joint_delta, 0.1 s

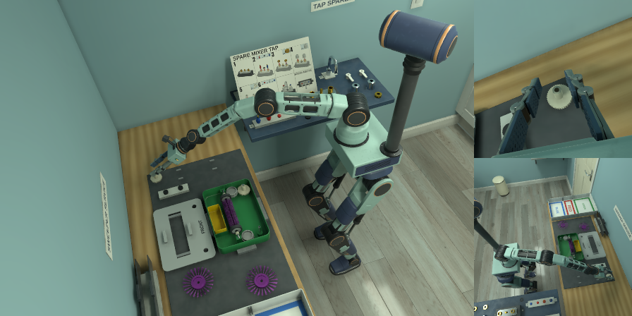R joints 20 75 5 48 48 5 123, 891 -243 89, 80 -15 -58, -18 -98 0, 45. Torso joints 381. Base. Camera 726 1076 1490, -11 -66 -74, -95 28 -10

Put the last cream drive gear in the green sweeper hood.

R501508504494499498497500 B500500500
